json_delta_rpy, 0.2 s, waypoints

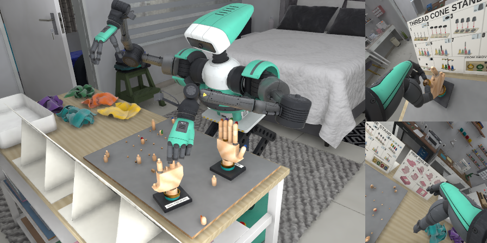R 461 -302 1192, 0 -1 -100, 100 0 0, 96, tips 15 -12 123, 21 106 124, 4 106 125, -13 107 122, -28 104 102. L 592 226 969, 11 -16 -98, -81 -58 0, 9, tips 18 -29 107, 18 -61 109, 6 -45 64, -10 -42 58, -22 -41 53. Base. Camera 1127 875 1512, -60 -67 -44, -72 69 -6

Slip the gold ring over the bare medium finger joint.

{"right": {"position": {"x": 0.2, "y": -0.5, "z": 0.0}, "rotation": {"roll": 0.4, "pitch": 0.0, "yaw": 0.0}}, "left": {"position": {"x": 0.5, "y": 1.2, "z": -5.4}, "grip": 0.00, "thumb": {"thumb_x": -0.5, "thumb_y": -2.5, "thumb_z": -1.2}, "index": {"index_x": 0.5, "index_y": 4.8, "index_z": -2.8}, "middle": {"middle_x": 0.0, "middle_y": -0.1, "middle_z": 0.0}, "ring": {"ring_x": -0.1, "ring_y": -0.1, "ring_z": -0.2}, "little": {"little_x": 0.3, "little_y": 0.0, "little_z": 0.0}}, "base": {"forward": 0.5, "left": -0.2, "turn_left": 0.0}}
